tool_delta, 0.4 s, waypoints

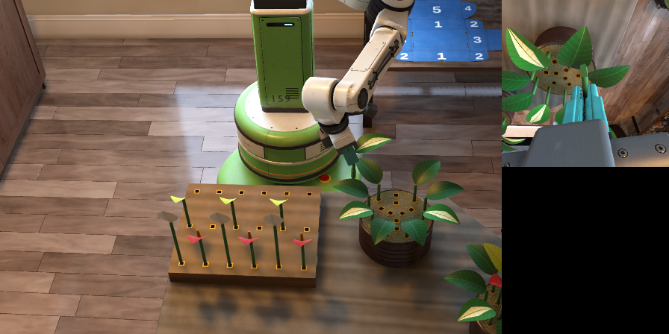R 134 1319 1334, 30 95 7, -24 0 97, 7. Base. Camera 2351, -6 71 71, 100 8 0

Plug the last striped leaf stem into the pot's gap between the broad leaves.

R443487536484498450493 B500500500
